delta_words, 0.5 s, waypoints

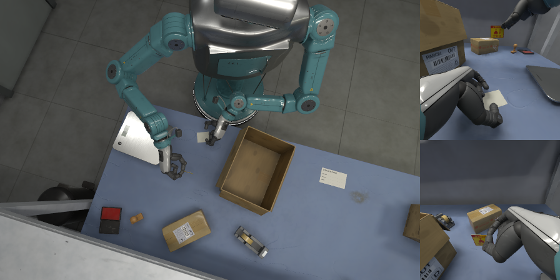R -109 974 86, 65 69 -31, -44 0 -90, 0, tips 18 39 105, 19 51 108, 7 45 63. L -32 1109 269, -71 71 -5, -6 1 100, 25, tips 16 -19 106, 16 -75 108, 6 -44 74. Camera 1128, -1 98 21, 100 1 0

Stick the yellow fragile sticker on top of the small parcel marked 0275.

R right 22 up 15 near 110 cw 21t501507497i502492494m500500499 L right 0 ccw 1 open 1t500500500i500499500m500500500
